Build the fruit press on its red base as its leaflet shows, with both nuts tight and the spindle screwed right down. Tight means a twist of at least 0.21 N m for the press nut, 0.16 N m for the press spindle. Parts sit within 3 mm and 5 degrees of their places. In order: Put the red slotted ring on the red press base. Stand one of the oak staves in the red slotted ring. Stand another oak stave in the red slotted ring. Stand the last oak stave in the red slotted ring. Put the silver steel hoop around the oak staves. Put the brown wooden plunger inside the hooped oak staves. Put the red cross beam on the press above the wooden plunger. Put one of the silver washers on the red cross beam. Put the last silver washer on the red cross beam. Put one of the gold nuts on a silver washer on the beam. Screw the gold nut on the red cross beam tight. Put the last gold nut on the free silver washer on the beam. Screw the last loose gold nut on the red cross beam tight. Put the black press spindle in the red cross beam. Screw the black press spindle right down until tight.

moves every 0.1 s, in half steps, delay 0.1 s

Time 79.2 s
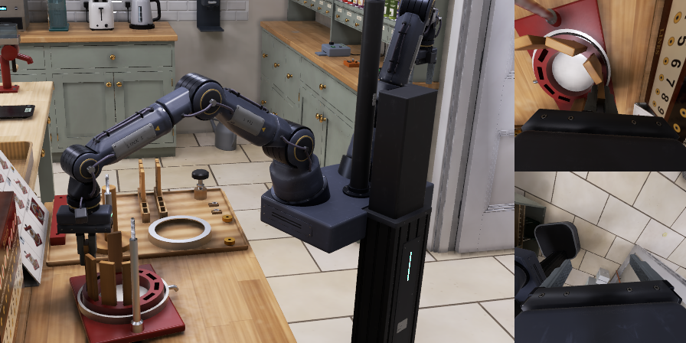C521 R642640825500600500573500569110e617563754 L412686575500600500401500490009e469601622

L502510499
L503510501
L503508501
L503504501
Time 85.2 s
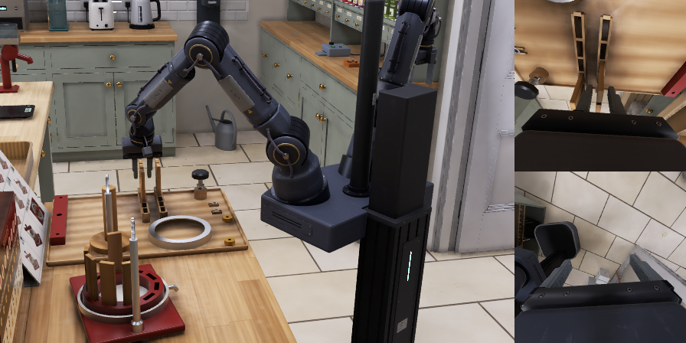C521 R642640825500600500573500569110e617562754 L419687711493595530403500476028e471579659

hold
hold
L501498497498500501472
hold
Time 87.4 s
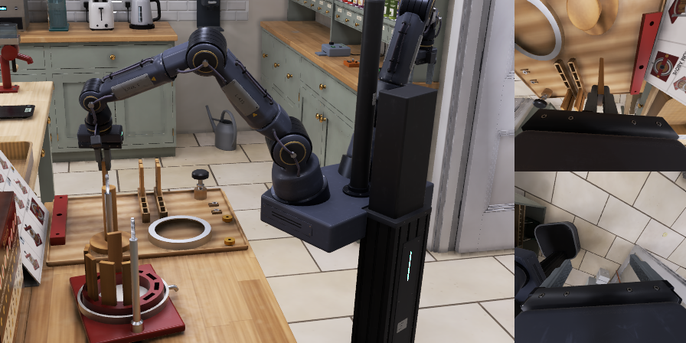C521 R642640825500600500573500569110e617562754 L399668674499595531400500498009e471581649

L480494387500522500500
L485492385500522500500
L496492385498522501500
L503494386498522501500
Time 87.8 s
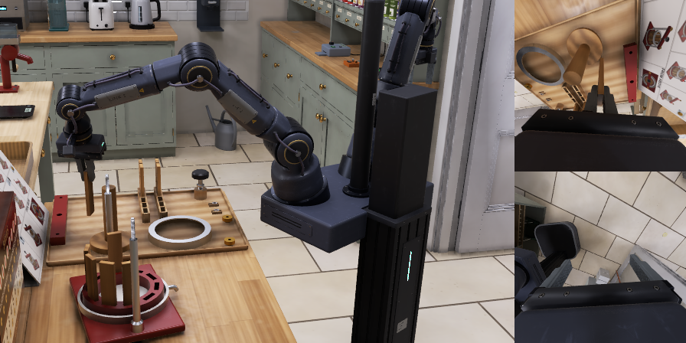C521 R642640825500600500573500569110e617563754 L394666648505595531401500515009e466590640

L513494383500522500500
L520494384500522500500
L528492389500522500500
L535492389500520500500
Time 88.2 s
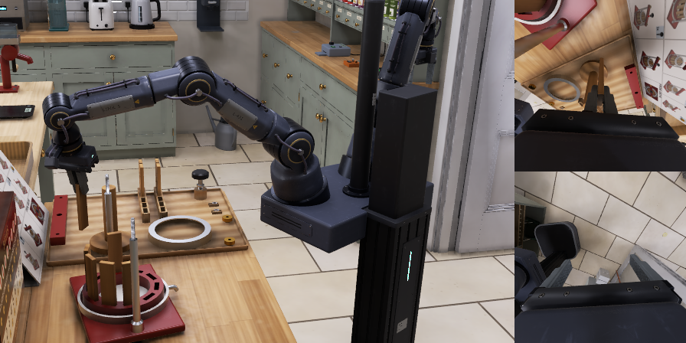C521 R642640825500600500573500569110e617563754 L397665626509595530404500529009e465595634

L542492392500518500500
L548494394498518501500
L555496396498518501500
L557500401500516500500
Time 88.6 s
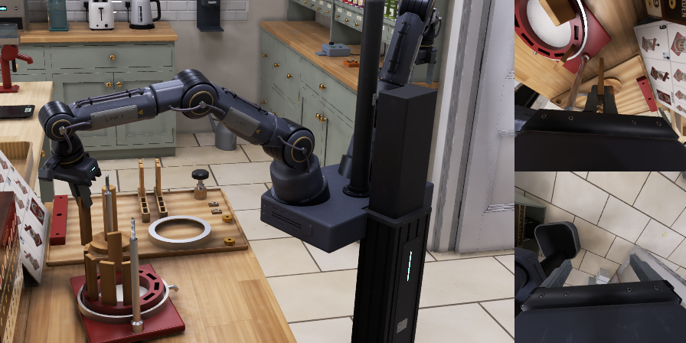C521 R642640825500600500573500569110e617563754 L407664601513595528410499543009e466602625

L550520417500514500500
L541542436499510498500
L524550464499506498500
L511544485e507514484
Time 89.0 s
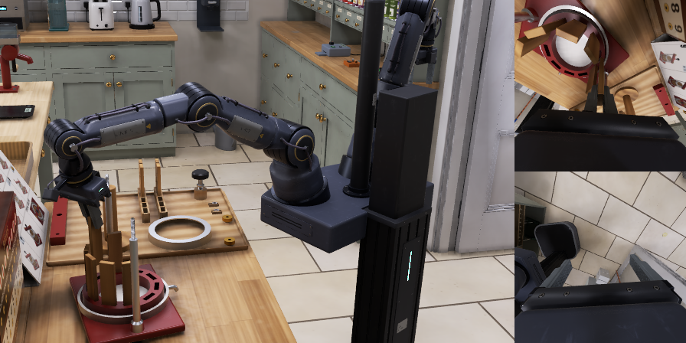C521 R642640825500600500573500569110e617563754 L415670588516595527413500550009e468607619

L503524497e505506491
hold
hold
hold
hold
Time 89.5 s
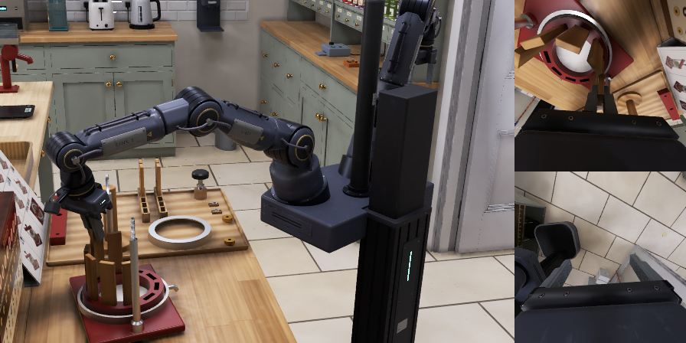C521 R642640825500600500573500569110e617562754 L415675587516595527414500550009e468609617

L501498502
L502498504
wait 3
L502500499
L500506500
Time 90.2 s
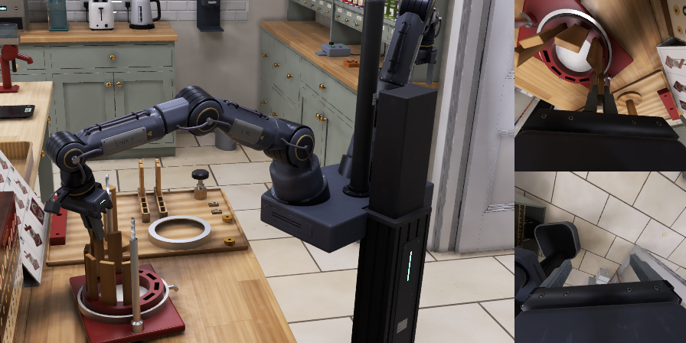C521 R642640825500600500573500569110e617562754 L415675587516595527414500550009e468608617

L501510502
L501510502
L500510500
L500510500
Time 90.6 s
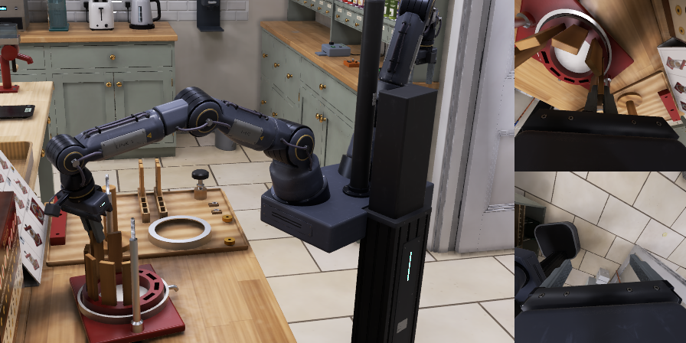C521 R642640825500600500573500569110e617562754 L415676587516595527414500550009e468609617

L503512501
L503510501
L503510501
L503510501
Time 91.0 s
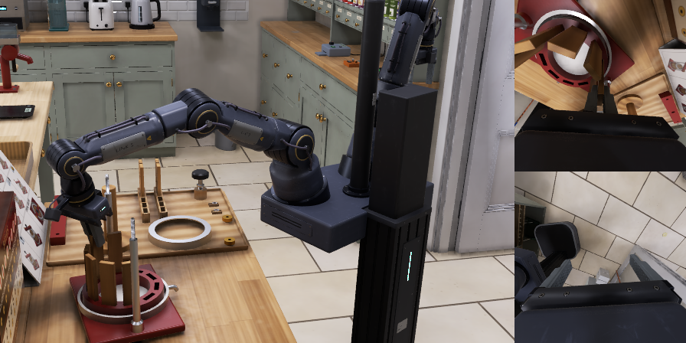C521 R642640825500600500573500569110e617562754 L415679587515595527414500550009e468610617

L503510501
L503510501
L503510501
L503506501
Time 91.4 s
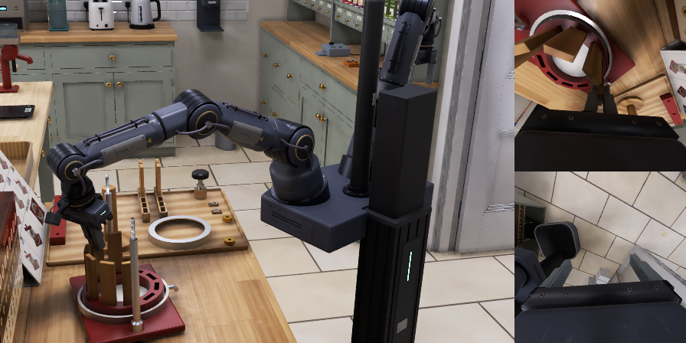C521 R642640825500600500573500569110e617562754 L415681587515595527414500550009e468610617

hold
hold
L500502500500500500515
hold
hold
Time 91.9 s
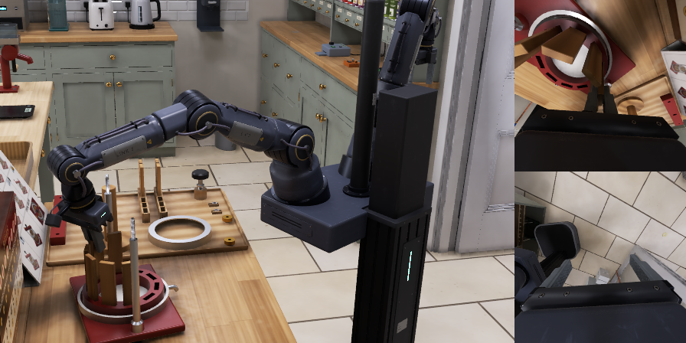C521 R642640825500600500573500569110e617562754 L415682587515595527414500550009e468611617

hold
hold
L503502501
hold
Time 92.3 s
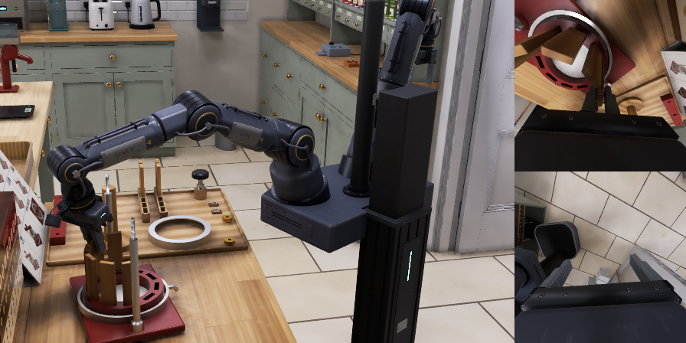C521 R642640825500600500573500569110e617562754 L415682587515595527414500550022e468611617

hold
L500486500
L500460500
L497434508
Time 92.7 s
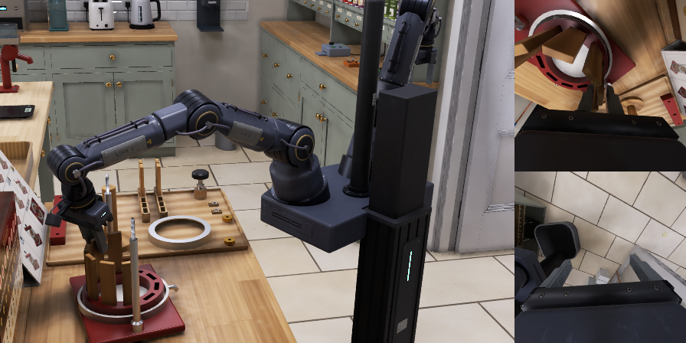C521 R642640825500600500573500569110e617562754 L415681587515595527414500550024e468610617

L486416525498496501500
L469424547498494501500
L451456572496492502500
L441488589496488502500
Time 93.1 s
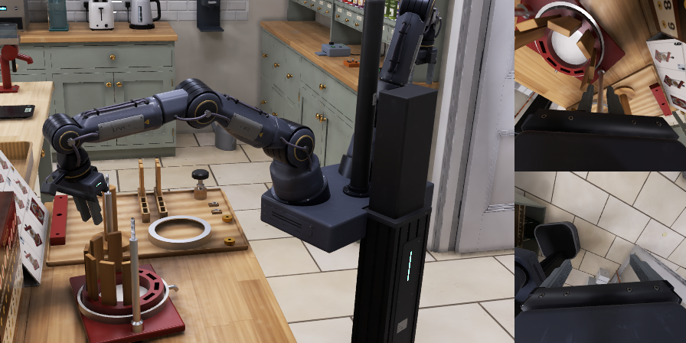C521 R642640825500600500573500569110e617562754 L410666594514596526412500548024e468605621

L439502594496486502500
L438504597495486504500
L442504595495486504500
L445502598494484502500
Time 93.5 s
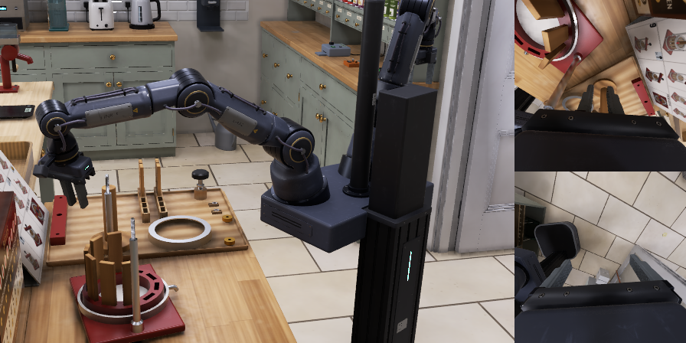C521 R642640825500600500573500569110e617562754 L397666613510597523408500539024e463601629

L450502600494484502500e485492536
L457504602493484503504
L467504604493482503500
L474504610493482503500
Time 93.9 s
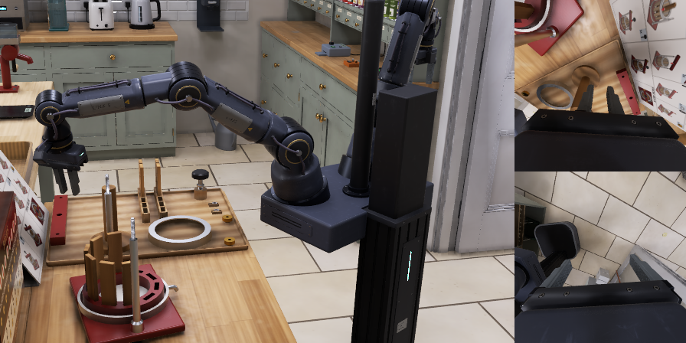C521 R642640825500600500573500569110e617562754 L387667635506598520404501528024e460599638

L486504609493482503500
L497504609494482502500
L509504611494482502500
L519504609493482503500
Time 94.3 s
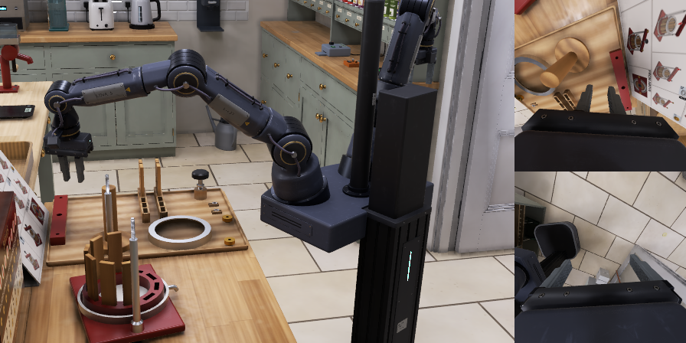C521 R642640825500600500573500569110e617562754 L384669658503599515401500515028e459594648

L531502608492482501500
L542502602494482500500
L551504598494482500500
L558504595494482500500e525470529
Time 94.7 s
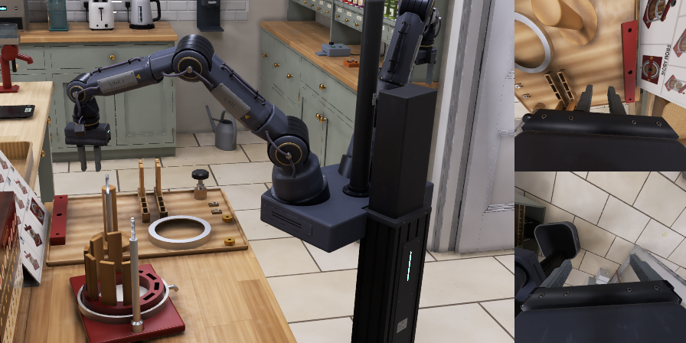C521 R642640825500600500573500569110e617562754 L393670683500600509400500500028e464585659

L565502590494482500500e525472524
L572504587494484500500
L579502582495484498500
L583502581495484498500
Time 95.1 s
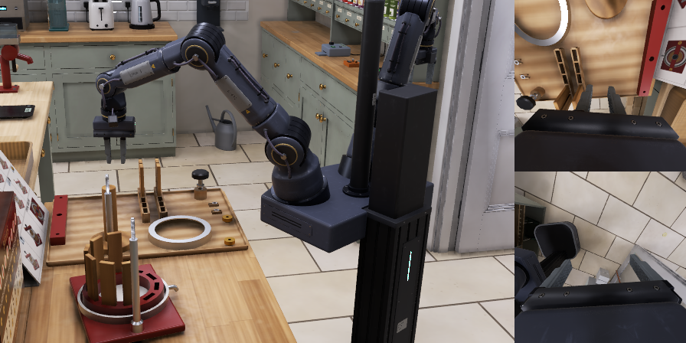C521 R642640825500600500573500569110e617563754 L405671699499600505401499489028e468580663

L580502575495486498500
L580506575496488500500
L575508569496490500500
L562514557497492499500
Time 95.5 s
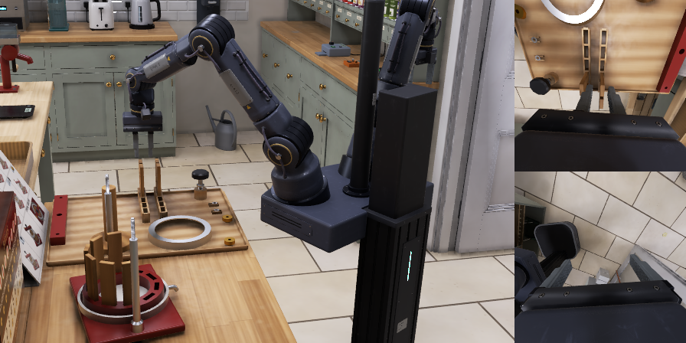C521 R642640825500600500573500569110e617563754 L422672716499600501402499479028e473576669

L537524532
L519530514
L507518501
hold
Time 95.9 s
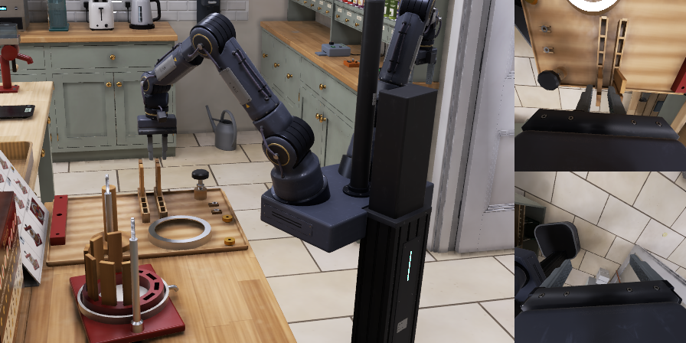C521 R642640825500600500573500569110e617563754 L429677722500600500403500477028e473576673

hold
hold
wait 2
L499500498500498500500
L498500496
